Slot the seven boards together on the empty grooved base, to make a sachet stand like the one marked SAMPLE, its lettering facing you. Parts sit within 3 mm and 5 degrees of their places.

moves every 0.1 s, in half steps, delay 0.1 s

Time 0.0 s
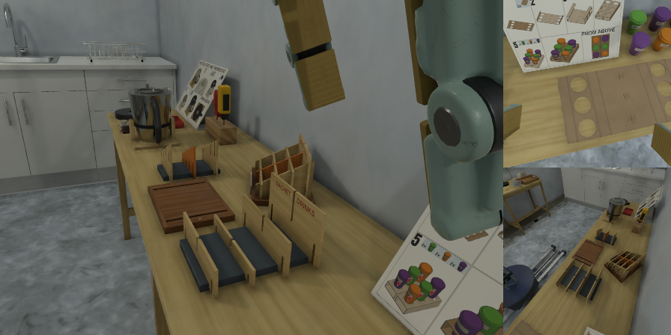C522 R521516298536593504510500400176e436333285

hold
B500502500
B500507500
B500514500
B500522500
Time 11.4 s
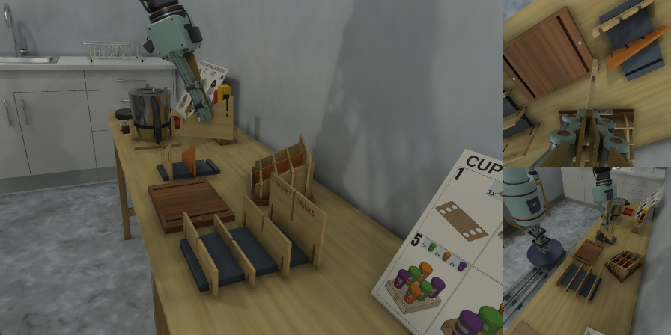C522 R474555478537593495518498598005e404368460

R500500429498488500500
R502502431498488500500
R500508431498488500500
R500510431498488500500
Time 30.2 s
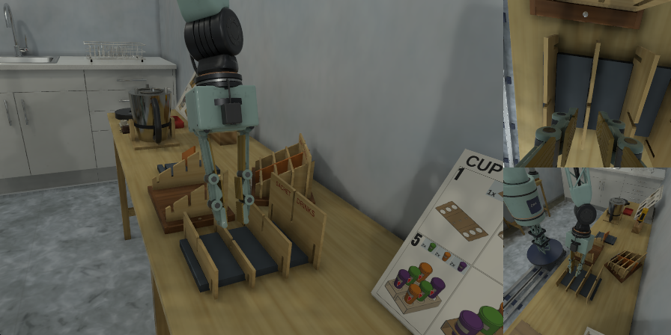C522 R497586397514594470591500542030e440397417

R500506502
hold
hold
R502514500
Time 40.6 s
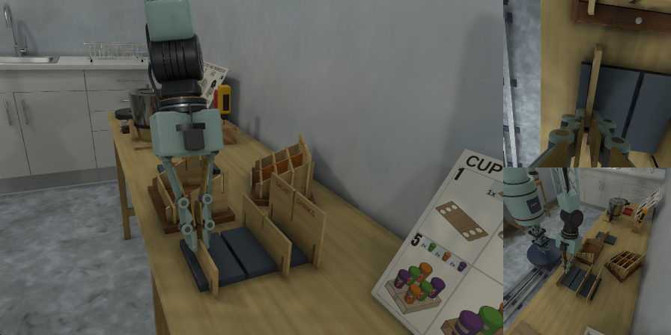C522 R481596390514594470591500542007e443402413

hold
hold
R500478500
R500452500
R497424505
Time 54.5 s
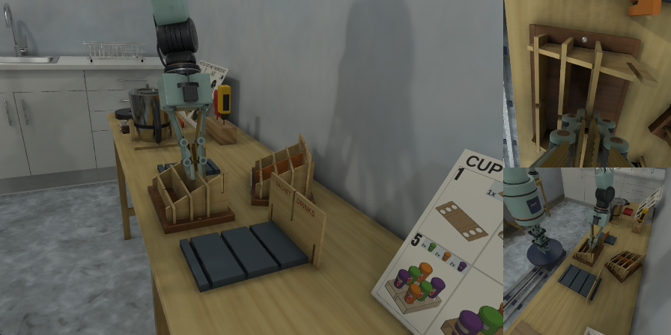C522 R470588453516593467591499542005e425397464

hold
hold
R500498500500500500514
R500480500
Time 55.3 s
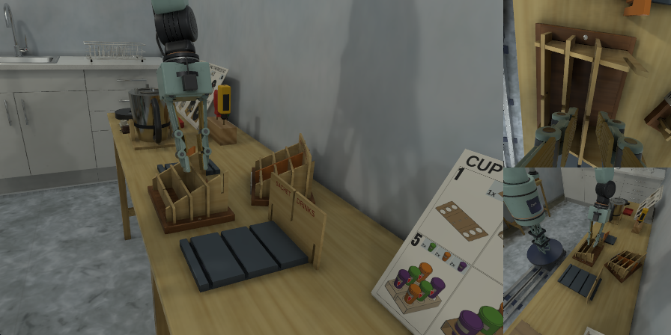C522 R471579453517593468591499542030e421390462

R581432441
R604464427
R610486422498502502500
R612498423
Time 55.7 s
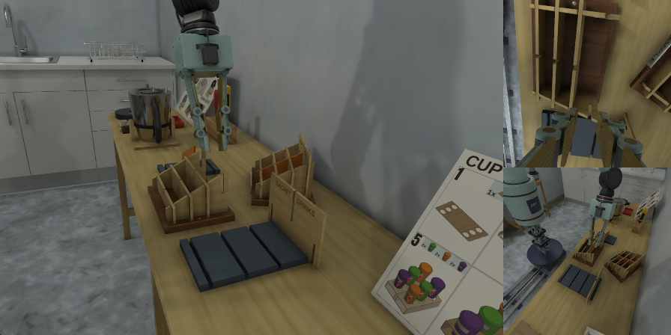C522 R486565442516593468591499542030e421381448

R614502421496500497500
R614500421
R612502421
R603502427
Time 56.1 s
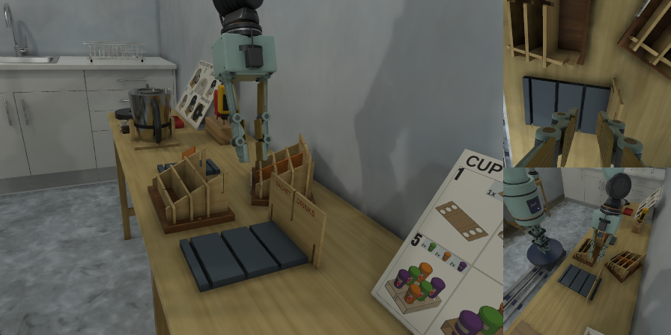C522 R509564426513593467591501541030e431389435

R588504436
R564514456
R536528475
R514524491
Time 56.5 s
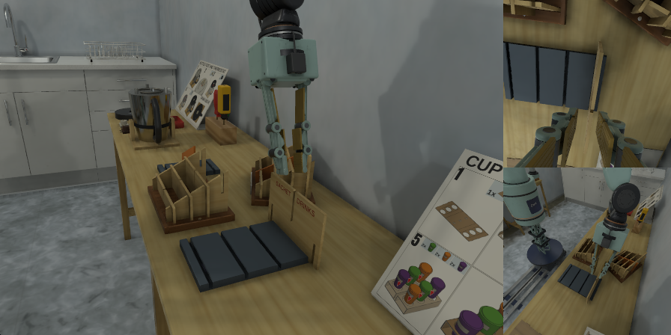C522 R526565415513594467591502541030e439398426

R505512497
hold
hold
R500516502
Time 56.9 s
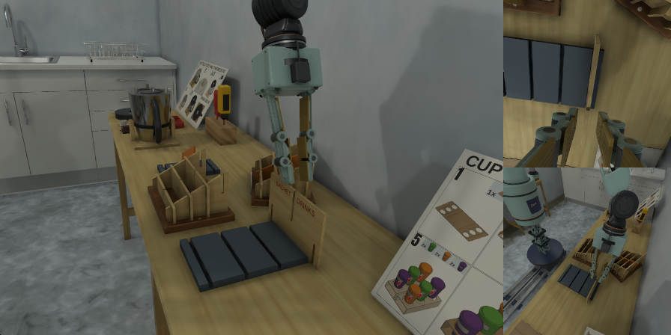C522 R529568412515593466591500541030e440401426

R500532500
R500546500
R500546500498498498500
R500540500
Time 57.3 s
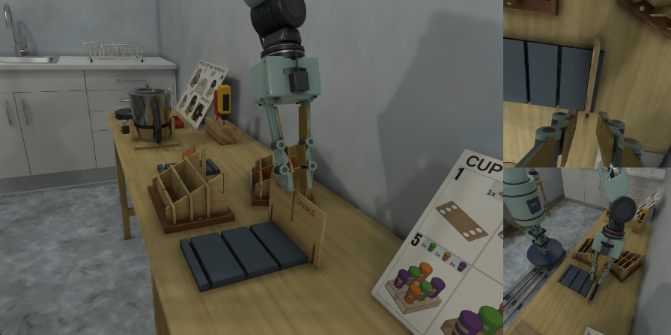C522 R529573412515593466591500542030e442404426

R500528502
R500514500
hold
hold
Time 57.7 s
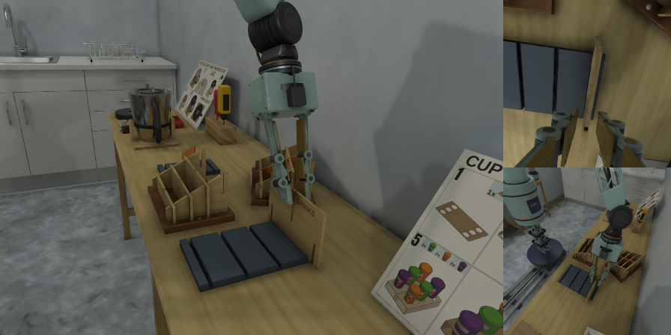C522 R529580412517592466591499542030e444409427

R500498500500500500470
hold
hold
hold
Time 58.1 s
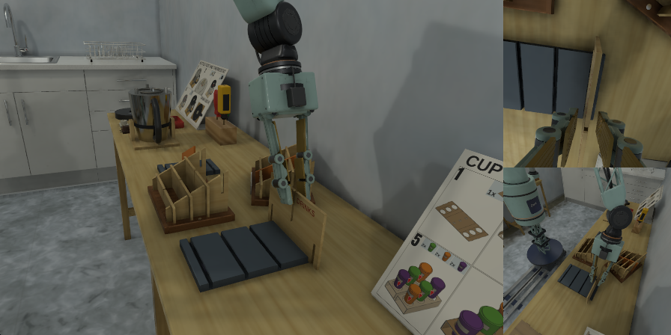C522 R529580412517592466591499542026e444409427

hold
hold
hold
hold
R500478500
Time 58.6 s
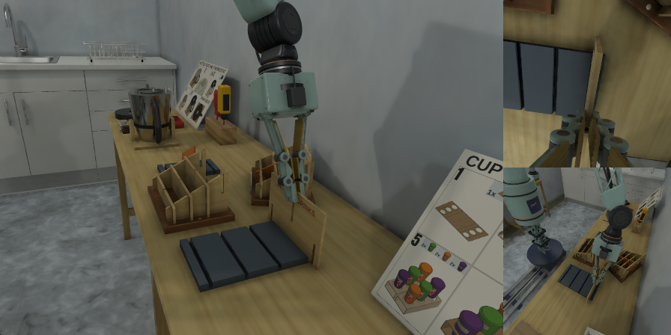C522 R529580412517592466591499542005e444409427

R500450500
R495418505
R490400510
R478390520
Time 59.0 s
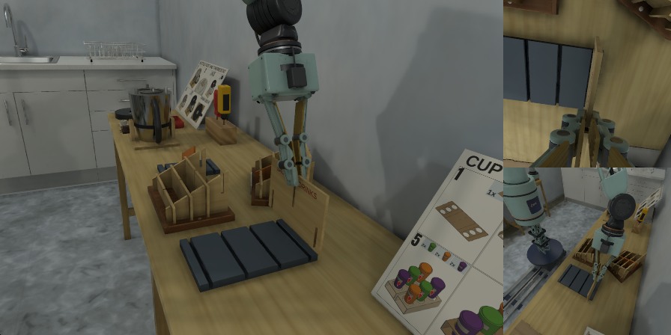C522 R528568413518592466590498543005e440402427

R463386533
R443400550
R428420565
R417448577
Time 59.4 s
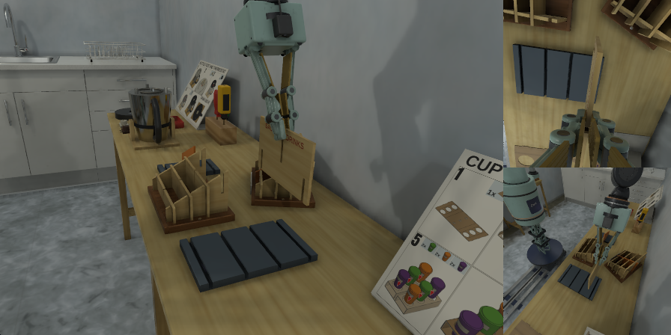C522 R519546421519592467590497543005e429383429

R410470584
R405488585
R403496586
R403500586
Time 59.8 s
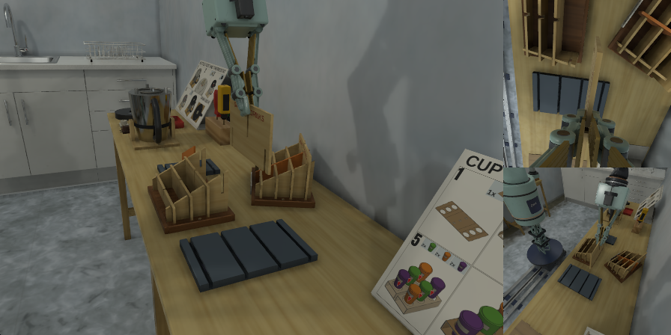C522 R500541438519592466590498543005e416372440

R405504585
R418520573
R438536555
R465544532
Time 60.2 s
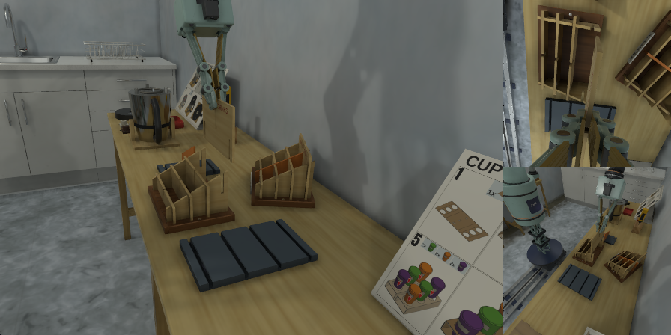C522 R483542453519592465590498543005e408367452

R485540511
R498526502
R500510500
hold
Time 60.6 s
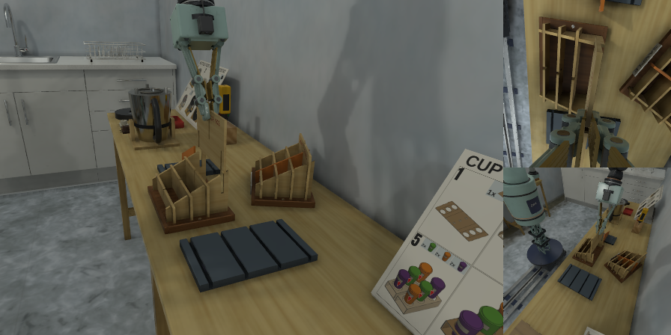C522 R479550457517592465591500542005e409372457

hold
R500510500
R500518500
R502524502500500498500
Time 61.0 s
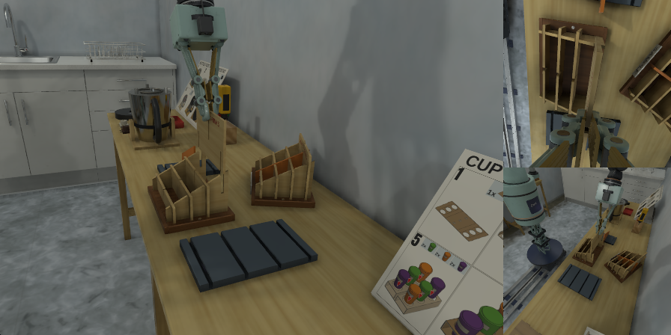C522 R479551457517593466591499542005e410372457

R500524502
R500530500
R500536498
R500542500
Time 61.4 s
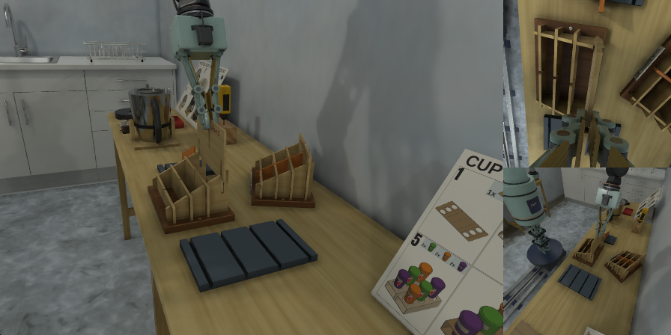C522 R479557457517592466591499542005e412376458

R500544500
R500542500
R500536500
R498538500
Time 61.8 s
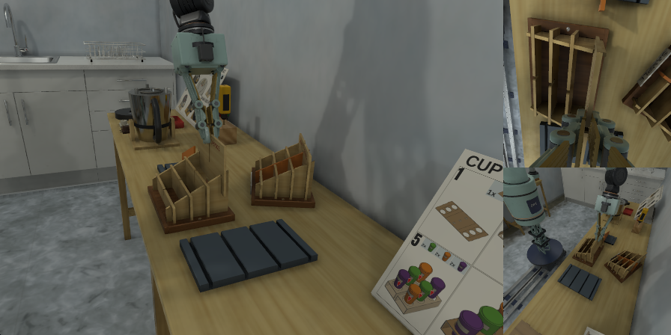C522 R479565457517592466591499542005e416382460

R500544500
R500542500
R500534500
R500524502
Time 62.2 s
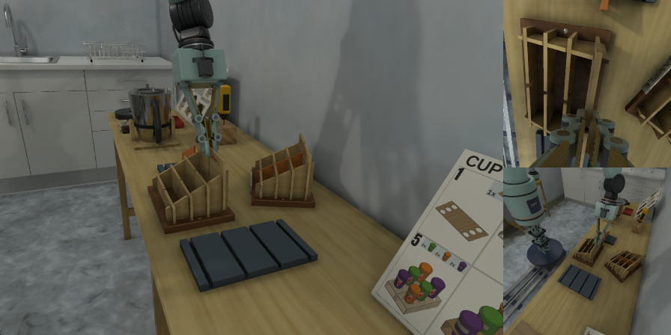C522 R479574457517592466591499542005e420389462

R500518500
hold
hold
R500500500
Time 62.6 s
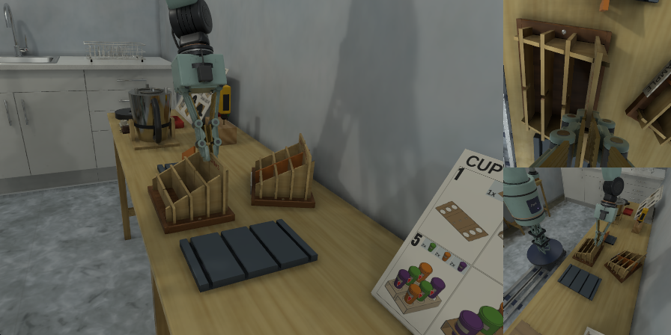C522 R479577457517592466591498542005e421391463

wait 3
R500500500500500500514
R500500500500500500510
hold
hold
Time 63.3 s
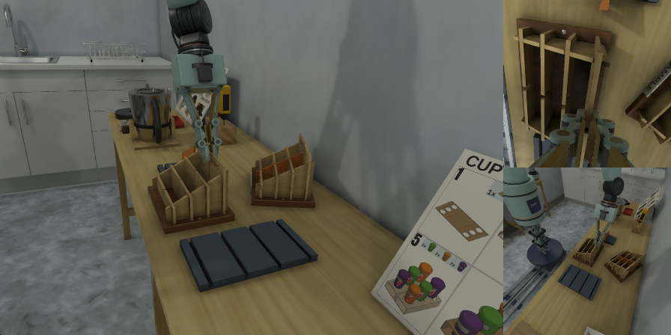C522 R479577457517592466591498542007e421391463

hold
hold
R500490500500500500514
R500466500
R496444511
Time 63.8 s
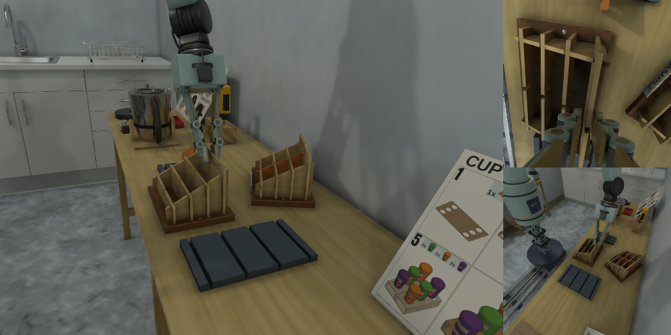C522 R479576457517592466591499542016e421391463

R482434539
R467442573498500502500
R453468603
R445492620496502501500
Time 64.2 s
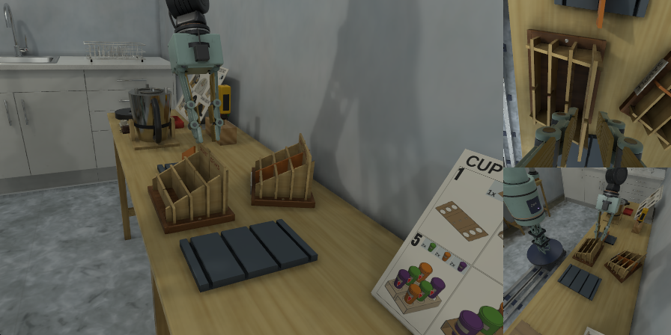C522 R476564465518592466590498543030e413381465

R442506625
R444510625
R445526621498500502500
R452548609
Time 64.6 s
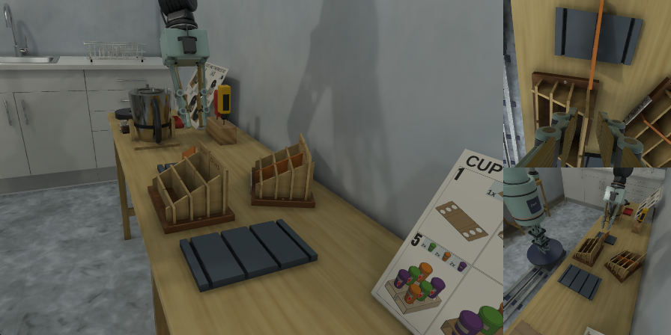C522 R464563490518592464591499542030e403384483

R464572578
R481578545502500500500
R492568519
R497546505
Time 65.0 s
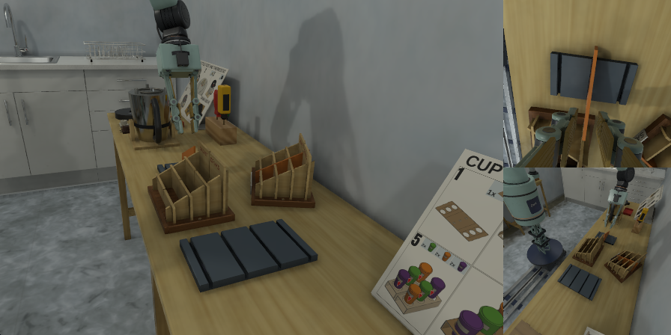C522 R456576507518591462591500542030e399397498

R498520500
hold
hold
hold
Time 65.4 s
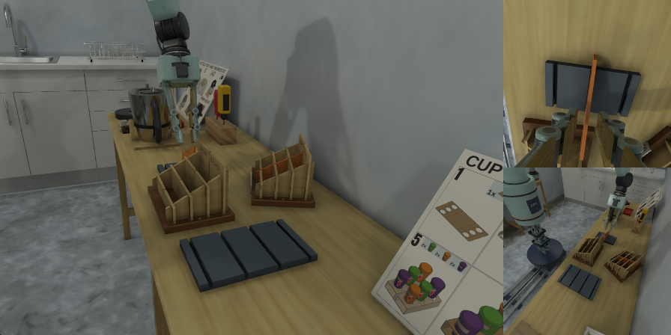C522 R455582508518591462591500542030e401401500

R502520500
R502536500
R502542498
R500532498
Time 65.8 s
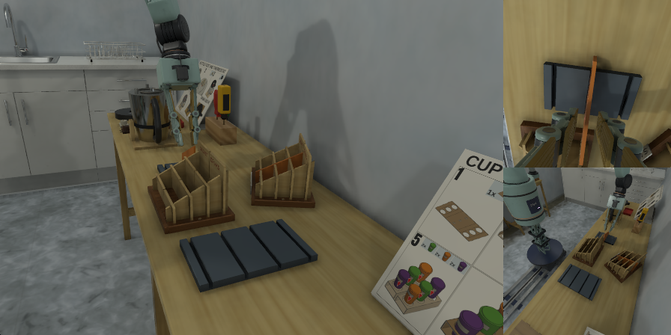C522 R456585508517591463591500542030e402404501

R500518500502500500500
hold
hold
R500498500500500500470
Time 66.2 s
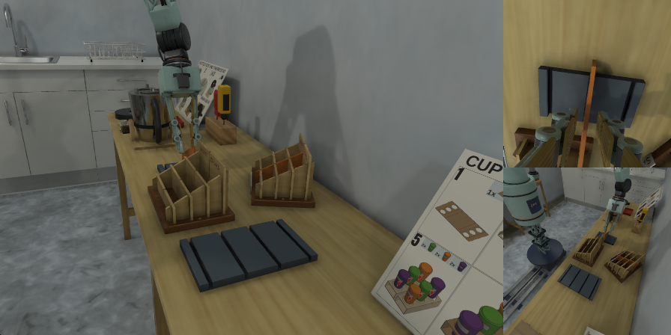C522 R456590508517591463591500542030e404407502

R500500500
hold
hold
hold
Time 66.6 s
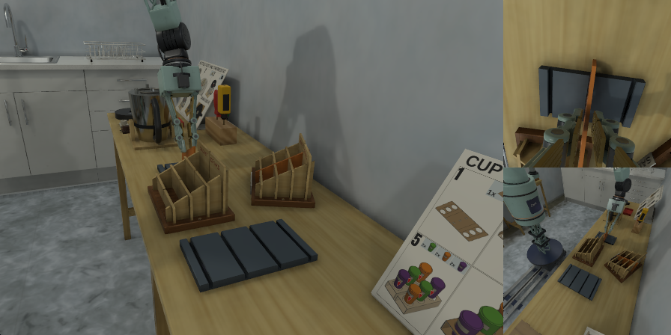C522 R456590508517591463591500542016e403407502

hold
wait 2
R500474500500498500500
R500448500500494500500
R498426498500476500500
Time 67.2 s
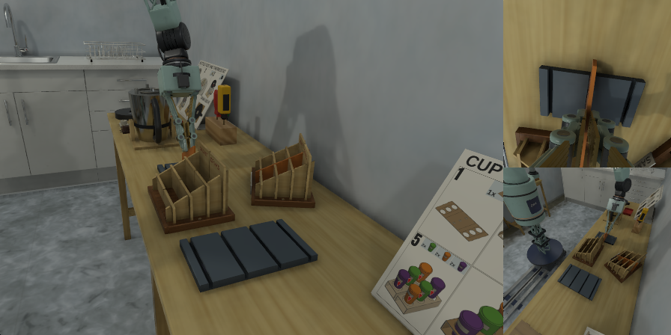C522 R456588508517591463591500542005e403406501

R501424494500454500500
R504426491500438500500
R503432486498432500500
R504440482498434502500
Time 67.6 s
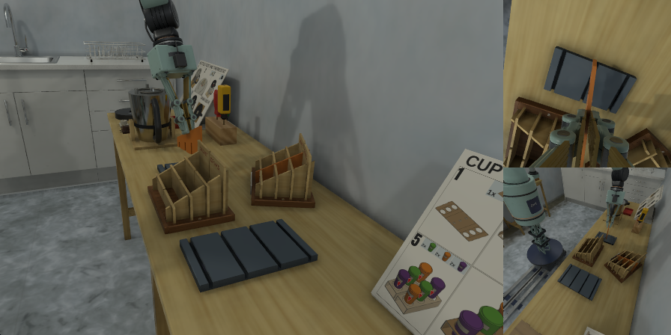C522 R456575507526592469578499562005e396389495

R504440480498438502500
R504440470498442502500
R505444464500448502500
R507450455500456502500
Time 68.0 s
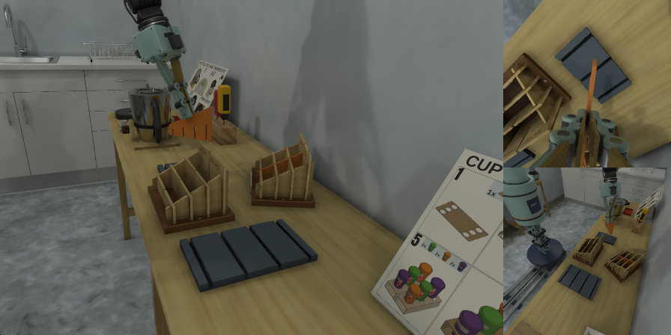C522 R457561504537591484540500592005e392374484

R507456444500462502500
R508466438500468500500
R507474434500474500500
R507484436500480500500
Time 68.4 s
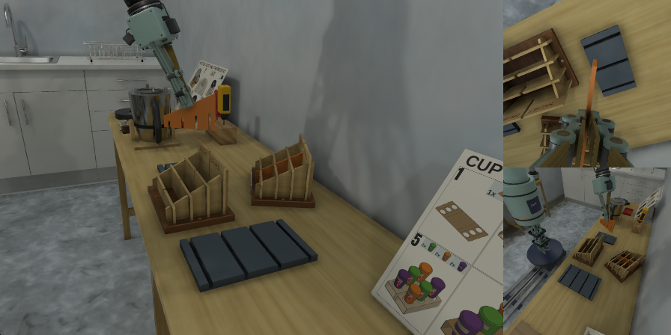C522 R458551493540591496509500600005e392362469

R508490440500482502500
R510496443498482500500
R508500442498482500500
R507502444500482500500
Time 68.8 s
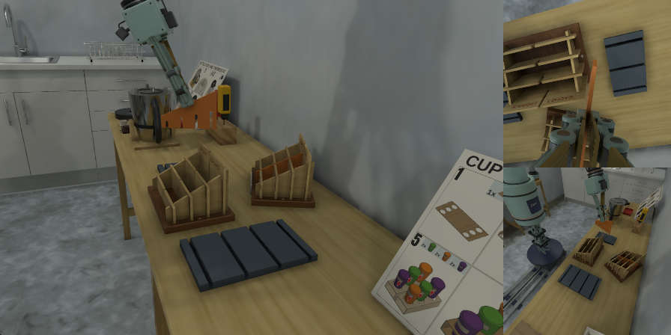C522 R460547481540592503493499600005e395358457

R508500442500482500500
R508500442500480500500
R508500442500480500500
R506500442500478500500
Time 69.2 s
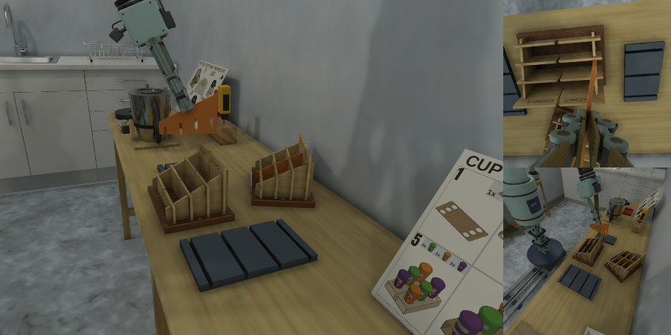C522 R462548467540591509477500597005e399357446

R508500440500478500500
R508504438500480500500
R508510440500484502500
R504522458500490500500
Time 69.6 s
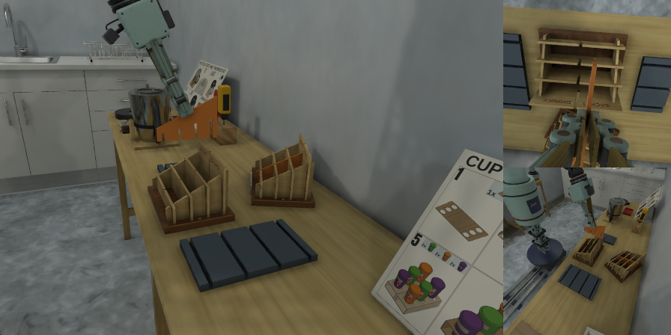C522 R463548455538591515463500593005e404356433

R502530478500496500500
R501524494
hold
hold
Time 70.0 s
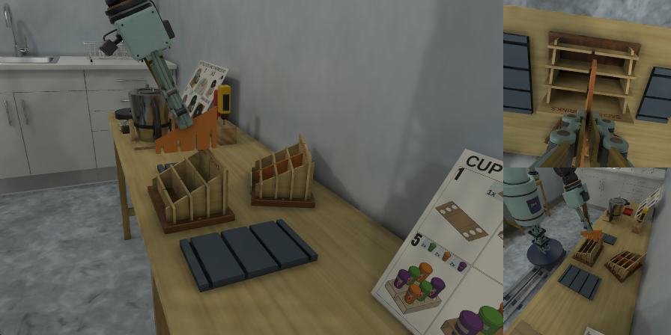C522 R464553449537591518458499591005e410360427

hold
R500508500
R500516500500498500500
R500522500
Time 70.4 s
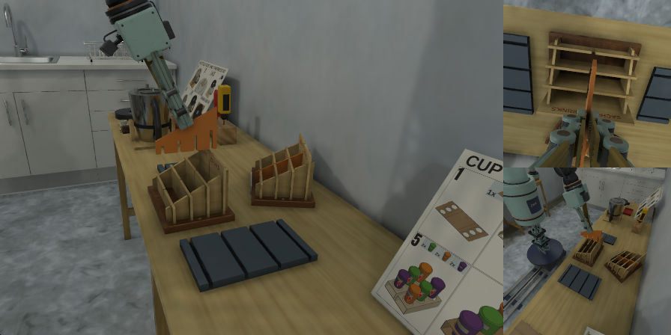C522 R464553449537591517458500591005e410361428

R500524500
R500528500
R500534500
R500540500
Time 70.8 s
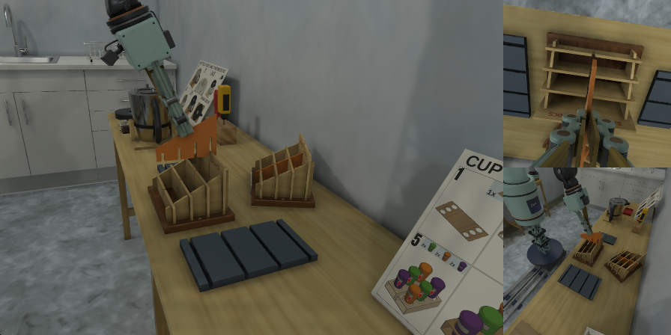C522 R464558449536591518458500591005e414365429

R498540498
R500538500
R498534500
R500532500
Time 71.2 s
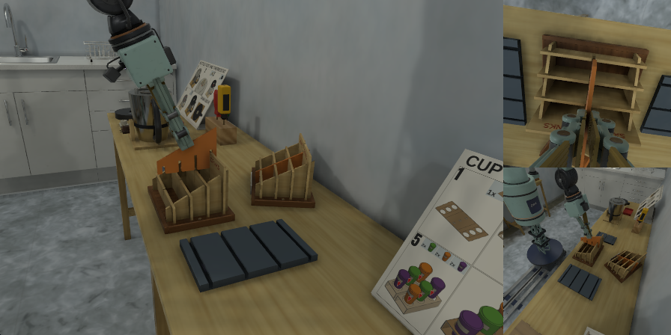C522 R464567449536591518458499591005e420372430

R500532500
R500530500
R500530500
R500530500
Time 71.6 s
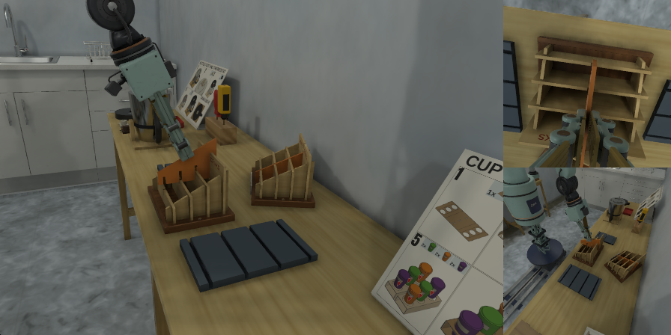C522 R464573449536591518458499591005e425379431

R500530500
R500530500
R500530500
R500528500
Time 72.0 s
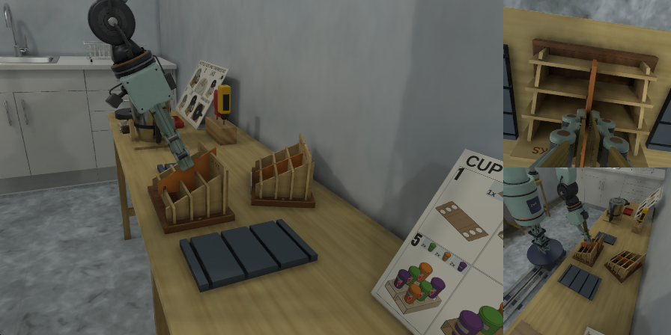C522 R464580449536591518458500591005e429385433

R500526500
R500522500
R500518500
hold
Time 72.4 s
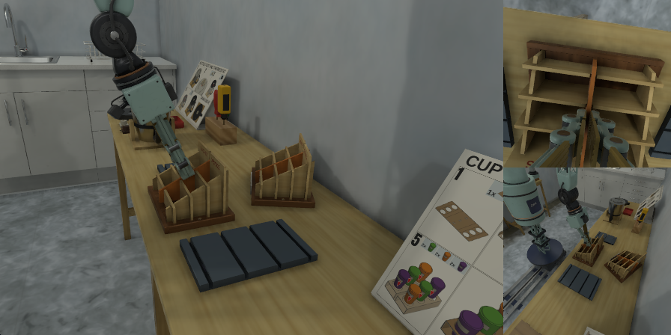C522 R464585449536591518458499591005e432390434

hold
R500500500
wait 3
R500500500500500500514
R500500500500500500510
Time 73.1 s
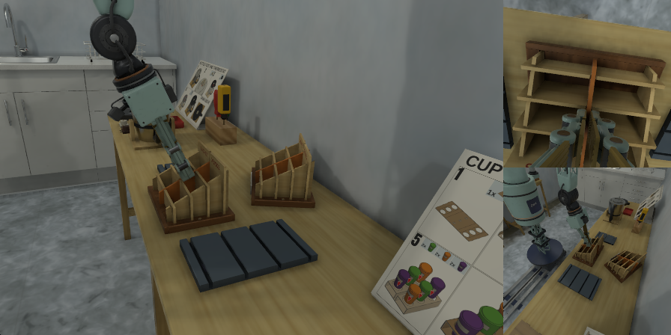C522 R464586449537591518458500591005e433391434

hold
hold
R500500500500500500514
R496486499
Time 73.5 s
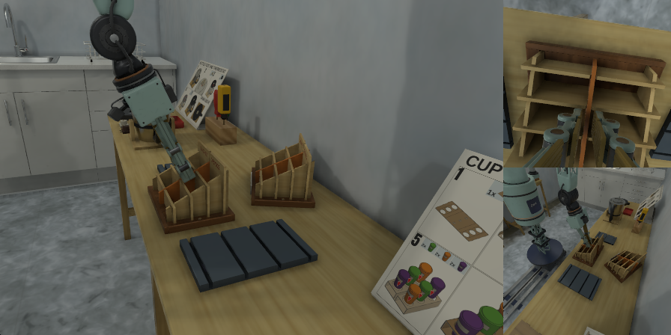C522 R464586449537591518458500591016e433391434

R493468496
R485446493
R480432490
R469420483
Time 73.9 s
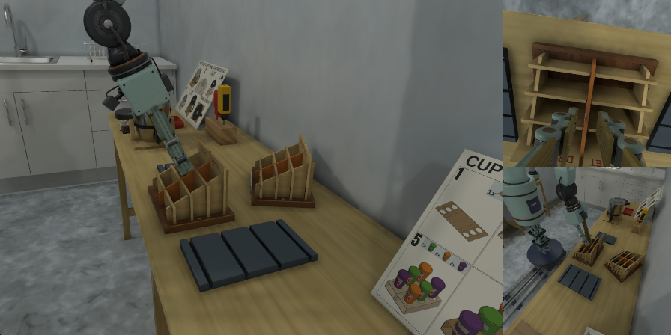C522 R462578448537591518458500591030e429385432

R457414479500500502540
R454424476
R453438478
R463458482
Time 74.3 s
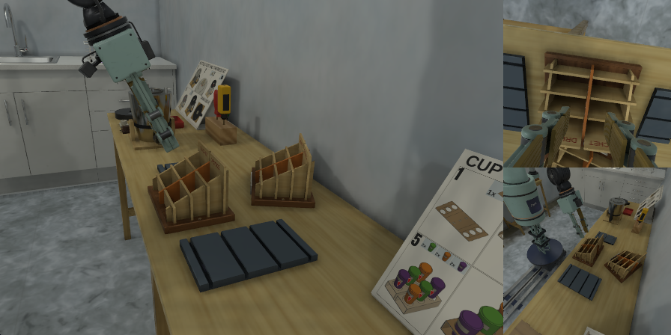C522 R454563444537591517458500591053e417368428

R474472487
R487486493
R495496497
R498500500
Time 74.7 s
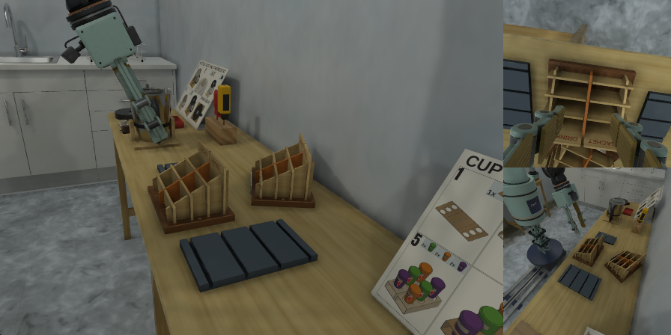C522 R449556441537591518458500591070e411361425

hold
hold
hold
hold
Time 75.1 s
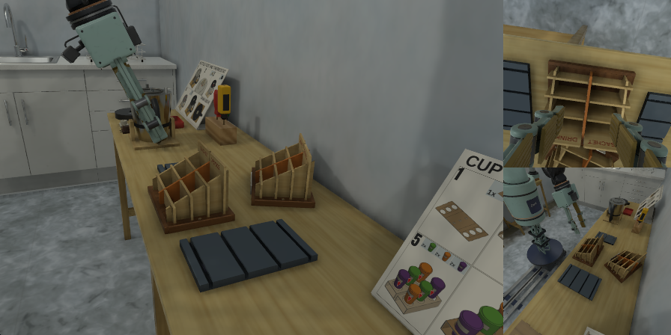C522 R448556441536592517458499591070e411361425

hold
hold
hold
hold
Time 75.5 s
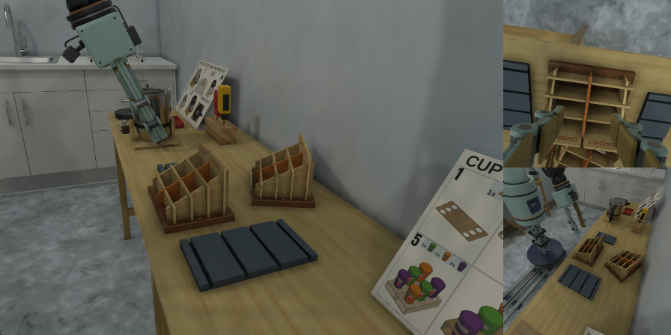C522 R448556441536592517458499591070e411361425

done
